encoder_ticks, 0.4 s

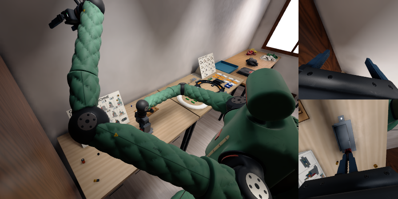R joints 66 40 -74 119 -106 98 6, 649 -93 117, 0 0 -100, -94 35 0, 6. L joints 109 18 -67 70 42 -90 37, 1009 75 789, 87 18 -47, 7 -97 -24, 110. Torso joints 748. Base. Camera 297 570 950, 33 -73 -60, -89 -46 6
2801,2502,1202,3399,837,3164,2112,6,3286,2253,1289,2849,2528,1028,2469,110,748,0,0,2048

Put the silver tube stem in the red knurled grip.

2796,2502,1198,3396,830,3159,2109,0,3286,2253,1289,2849,2528,1028,2469,110,748,0,0,2048
